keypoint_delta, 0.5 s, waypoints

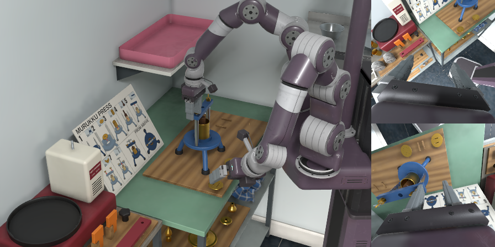R 28 987 1764, 0 100 0, -50 0 -86, 47. L 122 919 1258, -41 73 54, 91 27 33, 94. Base. Camera 1269, 0 50 86, 100 0 0

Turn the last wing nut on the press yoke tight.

R485500534487501500510500499 L499500500
